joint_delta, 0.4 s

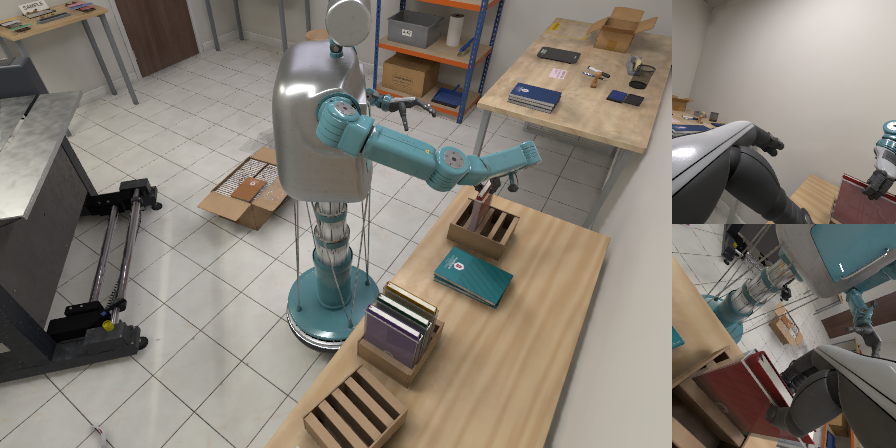R joints 71 16 -73 48 104 -85 -125, 529 -97 207, 26 21 -94, -81 59 -9, 18, tips 15 31 124, 24 64 125, 6 64 125. L joints -40 32 8 138 60 -12 28, 336 207 292, 47 -78 -41, -88 -35 -33, 96, tips 15 12 123, 21 -106 124, 4 -106 125. Torso joints 442. Base. Camera 50 -1170 1093, -2 72 -70, 100 1 -2

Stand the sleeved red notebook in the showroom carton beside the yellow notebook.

R558535499577533467571485t502521493i498489497m500489496 L499499502502500499501500 B500500500
